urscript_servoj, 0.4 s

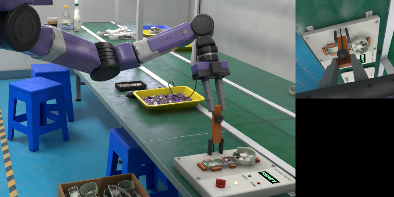R joints -38 63 54 76 -79 -101 61, 914 -15 182, 0 -49 -87, 100 0 0, 28. Torso joints 379. Camera 238 -1113 623, 36 88 -31, 93 -36 4
servoj([-0.6696, 1.1016, 0.9364, 1.3283, -1.3853, -1.7713, 1.0648])
rq_move(190)
set_torso([0.379])

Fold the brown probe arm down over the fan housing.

servoj([-0.5816, 1.0677, 0.9686, 1.3665, -1.3507, -1.7004, 0.9640])
rq_move(195)
set_torso([0.378])
